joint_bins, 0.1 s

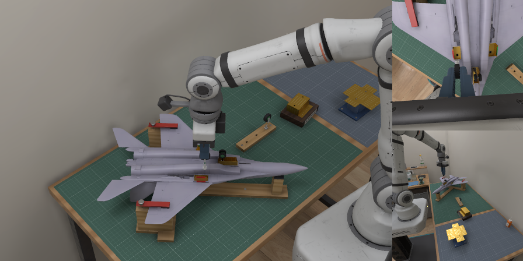R joints -47 9 108 0 63 -5, 363 325 200, 0 -1 -100, 79 -61 1, 8. Torso joints 396. Camera -315 817 1131, 57 -40 -72, -57 -82 0

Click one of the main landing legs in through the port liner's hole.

128 129 129 128 126 128 0 128
